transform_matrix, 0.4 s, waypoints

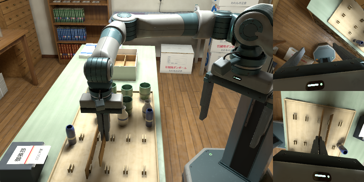R 706 -267 91, 0 0 -100, 71 -70 0, 3. L 550 67 257, 0 0 -100, 0 -100 0, 128. Base. Camera 1013 223 632, -58 -62 -53, -73 68 0
right matrix: 0.702 0.713 0.002 0.706 0.713 -0.702 0.002 -0.267 0.003 0.000 -1.000 0.091; gripper: 0.003
left matrix: 1.000 0.000 -0.002 0.550 0.000 -1.000 0.002 0.067 -0.002 -0.002 -1.000 0.257; gripper: 0.128
base: 0.000 0.000 0.000

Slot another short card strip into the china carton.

right matrix: 0.702 0.712 0.001 0.680 0.712 -0.702 0.006 -0.294 0.005 -0.003 -1.000 0.138; gripper: 0.000
left matrix: 1.000 0.000 -0.001 0.550 0.000 -1.000 0.001 0.067 -0.001 -0.001 -1.000 0.257
base: 0.000 0.000 0.001
